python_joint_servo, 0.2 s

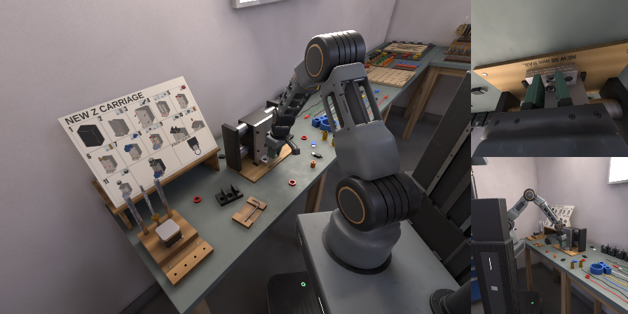R joints 78 36 108 14 25 -42, 176 -460 58, 14 -16 -98, 75 66 0, 21. Torso joints 479. Base. Camera 337 301 637, 0 -80 -61, -100 6 -8
arm.servo_j([1.364, 0.632, 1.889, 0.238, 0.443, -0.726])
arm.gripper.move(0.021)
torso.move(0.479)
base.move(0.000, 0.000, 0.000)

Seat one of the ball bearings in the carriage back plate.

arm.servo_j([1.358, 0.657, 1.881, 0.258, 0.424, -0.732])
arm.gripper.move(0.019)
